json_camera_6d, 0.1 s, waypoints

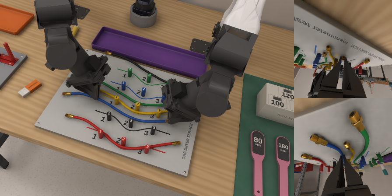R -144 -7 661, 48 67 56, 35 -73 58, 5. L 67 58 641, -67 46 58, 6 82 -57, 10. Camera 1372, 10 -58 -81
{"right": {"position": [-0.144, -0.007, 0.661], "rotation": [-0.804, 0.080, 0.590, 0.353, -0.735, 0.579], "gripper": 0.005}, "left": {"position": [0.067, 0.058, 0.641], "rotation": [0.741, 0.351, 0.573, 0.057, 0.817, -0.574], "gripper": 0.010}}

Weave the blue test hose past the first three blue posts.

{"right": {"position": [-0.143, -0.025, 0.643], "rotation": [-0.804, 0.076, 0.589, 0.353, -0.736, 0.577], "gripper": 0.000}, "left": {"position": [0.071, 0.041, 0.623], "rotation": [0.743, 0.351, 0.570, 0.055, 0.817, -0.574], "gripper": 0.000}}
